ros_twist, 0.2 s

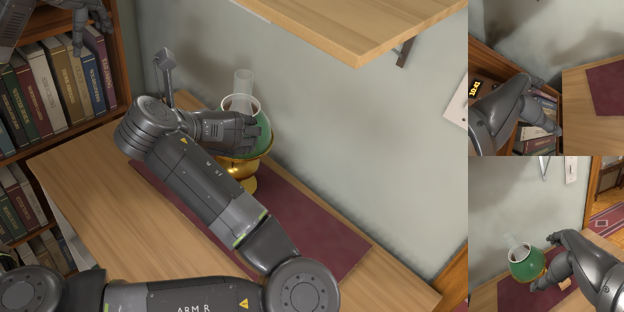R 474 -291 341, 70 26 -66, 35 -94 0, 96, tips 15 -12 123, 21 105 124, 4 106 125, -12 107 122, -28 104 102. L 598 83 351, 0 0 -100, -100 0 0, 96, tips 15 12 123, 21 -106 124, 4 -106 125, -13 -107 122, -28 -104 102. Base. Camera -61 -502 850, 66 22 -72, 38 -92 5

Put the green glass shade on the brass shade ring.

finished: true
